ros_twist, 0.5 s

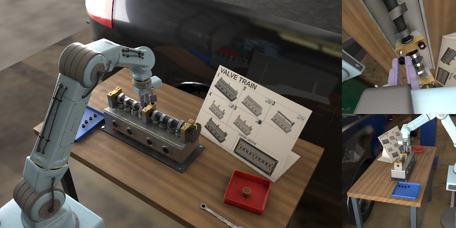R 571 19 212, 0 0 -100, 97 -26 0, 12. Base. Camera -224 -666 1030, 63 44 -64, 57 -82 0

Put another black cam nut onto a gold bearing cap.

twist: {linear: {x: -0.001, y: 0.002, z: -0.034}, angular: {x: 0.00, y: 0.00, z: 0.00}}
gripper: {position: 0.000}
cmd_vel: {linear: {x: 0.000, y: 0.000}, angular: {z: 0.000}}
